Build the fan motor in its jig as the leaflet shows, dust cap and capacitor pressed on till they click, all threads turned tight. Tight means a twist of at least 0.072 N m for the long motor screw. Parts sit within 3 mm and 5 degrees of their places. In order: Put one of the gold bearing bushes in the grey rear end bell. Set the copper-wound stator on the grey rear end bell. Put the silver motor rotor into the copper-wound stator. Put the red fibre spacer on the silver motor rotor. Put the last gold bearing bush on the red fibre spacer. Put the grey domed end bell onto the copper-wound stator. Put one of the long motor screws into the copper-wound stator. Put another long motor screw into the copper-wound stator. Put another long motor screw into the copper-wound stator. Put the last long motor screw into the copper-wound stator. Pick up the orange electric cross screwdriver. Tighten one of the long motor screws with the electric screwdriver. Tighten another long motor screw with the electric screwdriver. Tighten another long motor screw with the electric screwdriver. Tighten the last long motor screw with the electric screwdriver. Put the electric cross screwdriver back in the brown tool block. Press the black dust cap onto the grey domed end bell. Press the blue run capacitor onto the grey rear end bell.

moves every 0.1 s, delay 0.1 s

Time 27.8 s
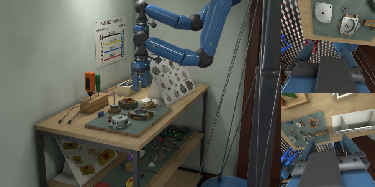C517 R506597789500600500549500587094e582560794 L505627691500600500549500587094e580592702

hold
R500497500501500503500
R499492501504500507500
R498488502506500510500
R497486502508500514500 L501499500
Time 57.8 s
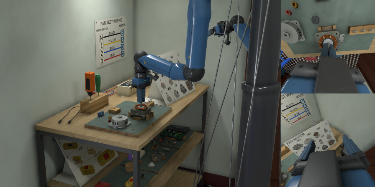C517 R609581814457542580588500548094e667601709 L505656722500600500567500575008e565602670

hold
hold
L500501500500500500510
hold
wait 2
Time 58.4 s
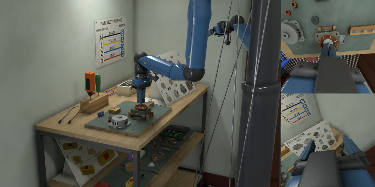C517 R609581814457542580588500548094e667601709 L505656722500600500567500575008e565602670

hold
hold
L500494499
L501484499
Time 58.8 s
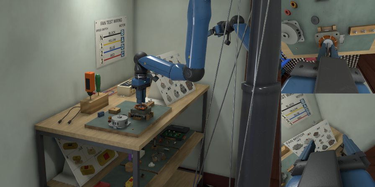C517 R609581814457542580588500548094e667601709 L505656722500600499567500575018e565602670

L501474500500500500506
L500468500
L492468497
L479472491500499500500
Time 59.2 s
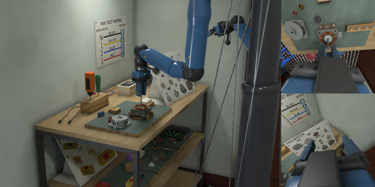C517 R609581814457542580588500548094e667601709 L505645722500600500567500575024e564602670

L467481485500498500500
L459491482
L456498480500499500500
L456500479500498500500
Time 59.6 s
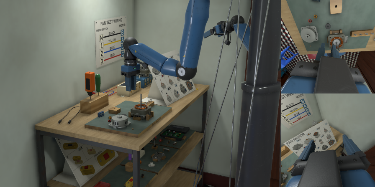C517 R609581814457542580588500548094e667601709 L489638715500600500565500576024e557601675

L457504480
L458511482500498500500
L466522485
L478536490499498501500
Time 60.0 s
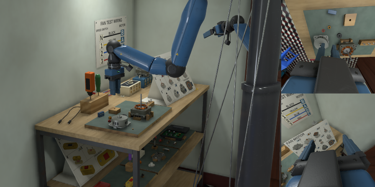C517 R609581814457542580588500548094e667601709 L471641707501600501563499578024e544599678

L488544495
L494547497500498501500
L497541498
L499531499
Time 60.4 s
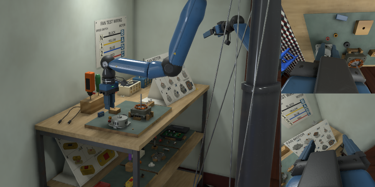C517 R609581814457542580588500548094e667601709 L465660704501600500561499579024e540597678

L499519500
L500508500500499501500
hold
hold
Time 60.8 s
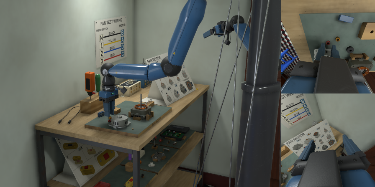C517 R609581814457542580588500548094e667601709 L465667704500600500560500580024e540597678

hold
hold
L500511501
L500521501
L500519500
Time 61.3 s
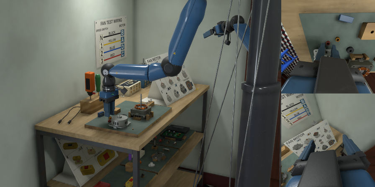C517 R609581814457542580588500548094e667601709 L465669704500600500560500580024e540597678

L500513500
L500507500
hold
hold
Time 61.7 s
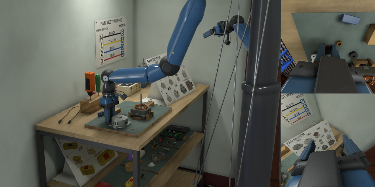C517 R609581814457542580588500548094e667601709 L465676704500600500560500580024e538597679

L501500500500500500476
hold
hold
hold
hold
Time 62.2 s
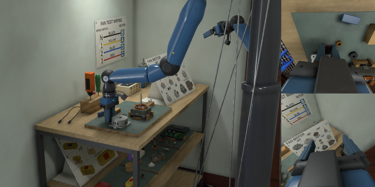C517 R609581814457542580588500548094e667601709 L465676704500600500560500580020e538597679

hold
hold
hold
L500488500500501500500
L502475501
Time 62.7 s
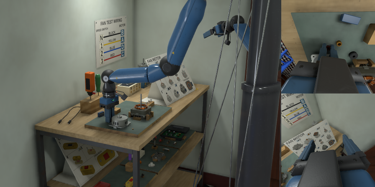C517 R609581814457542580588500548094e667601709 L465675704500600500560500580015e538597679

L507466503500501500500
L514461506500502500500
L523461510500502499500
L529465513500502499500
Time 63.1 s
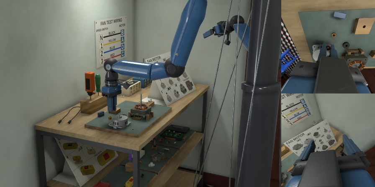C517 R609581814457542580588500548094e667601709 L469659706499600500562500578015e543598677

L532468514500502499500
L534471515500502499500
L536475516500502499500
L538480517500502499500
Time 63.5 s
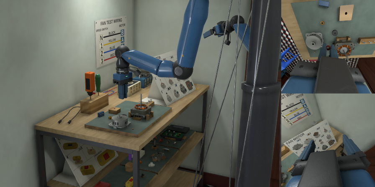C517 R609581814457542580588500548094e667601709 L484646713499600500564500576015e553600676

L540486518
L540493518500502500500
L532498515
L522500510
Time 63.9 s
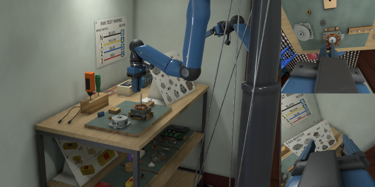C517 R609581814457542580588500548094e667601709 L501640720499600500567501574015e561601672

L511500505
hold
L500500500500500499500
hold
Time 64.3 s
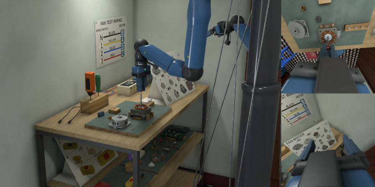C517 R609581814457542580588500548094e667601709 L505640722500600500567500574015e564602671

hold
hold
L500504500
L500508500
L500508499
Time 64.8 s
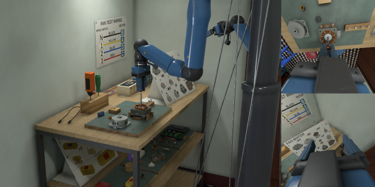C517 R609581814457542580588500548094e667601709 L505641722500600500567500574015e563602671

L500506500
L500506500
L500505500
L500503500
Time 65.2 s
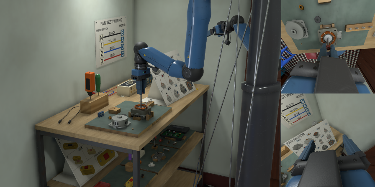C517 R609581814457542580588500548094e667601709 L505644722500600500567500574015e564602671

hold
hold
hold
L500509500
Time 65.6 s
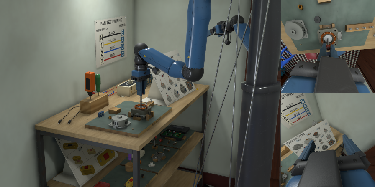C517 R609581814457542580588500548094e667601709 L505645722500600500567500574015e564602670

L500518500
L501523500
L501525500
L500525499
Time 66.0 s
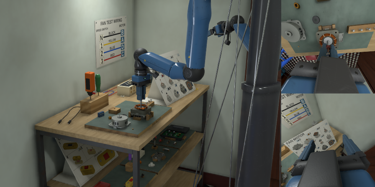C517 R609581814457542580588500548094e667601709 L505653722500600500567500574015e565602670

L500522499
L500515500
L500508500
L500503500
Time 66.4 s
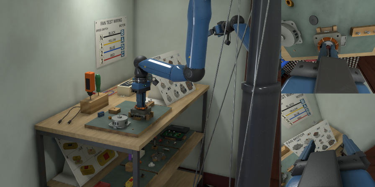C517 R609581814457542580588500548094e667601709 L505662722500600500567500574015e565602669

hold
hold
L500500500500500500510
L500500500500500500506
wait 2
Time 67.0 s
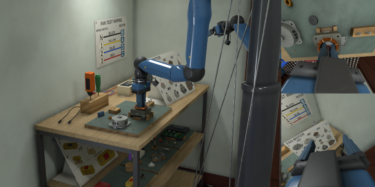C517 R609581814457542580588500548094e667601709 L505663722500600500567500574019e565602669

hold
hold
L500498500
L500491500
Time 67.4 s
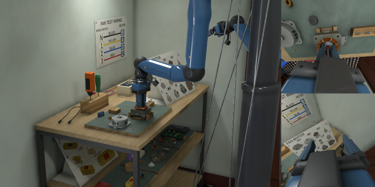C517 R609581814457542580588500548094e667601709 L505662722500600500567500574021e565602669

L500482500500500500509
L501474500
L501469500
L500467500
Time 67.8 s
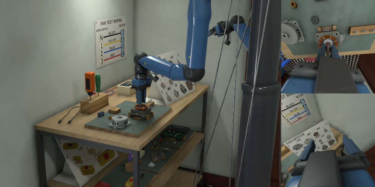C517 R609581814457542580588500548094e667601709 L505655722500600500567500574021e565602669

L496469501
L481478508
L464488515
L454495509
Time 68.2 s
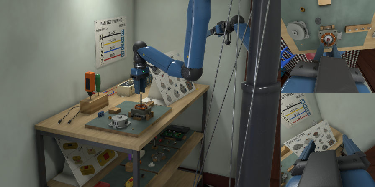C517 R609581814457542580588500548094e667601709 L502642724500600500567500574030e561601673

L450499497
L451500484
L455503477
L462515476
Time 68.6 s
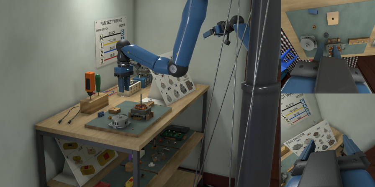C517 R609581814457542580588500548094e667601709 L480641723501600500567500574030e546599681

L468528480
L479540487
L490546493
L496539497
